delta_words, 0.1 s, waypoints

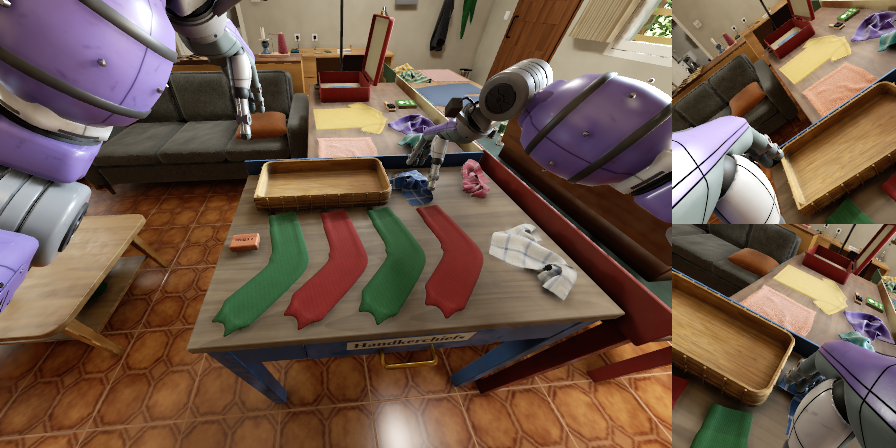R 203 290 465, -18 98 -7, -12 5 99, 96, tips 15 -12 123, 21 106 124, 4 106 125, -13 107 122. L -146 144 404, 0 100 0, 9 0 -100, 96, tips 15 12 123, 21 -106 124, 4 -106 125, -13 -107 122. Base. Head -5 45. Camera 1267, 0 71 71, 100 0 0

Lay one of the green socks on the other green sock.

R left 40 up 15 away 15 tipaway 3 ccw 5 tipright 7t500500500 L near 1 tipaway 0 B500500500 E500501
